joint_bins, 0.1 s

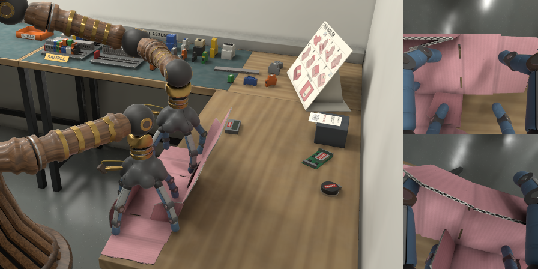R joints 35 73 -90 91 68 -90 -10, 741 -142 867, 6 -3 -100, 42 91 0, 195, tips 0 -111 178, 109 0 179, 0 112 178, -109 0 179. L joints 29 72 -81 86 71 -97 13, 749 97 911, 0 0 -100, -75 66 0, 141, tips 0 79 179, 82 0 178, 0 -82 178, -79 0 179. Torso joints 315. Base. Camera 1182 -1114 1707, -25 84 -49, 96 30 2

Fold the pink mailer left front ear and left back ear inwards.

128 128 128 128 128 128 128 246 128 128 128 128 128 128 128 128 128 128 128 128 128 128 128 128 128 128 128 194 128 128 128 128 128 128 128 128 128 128 128 128 128 128 128 128
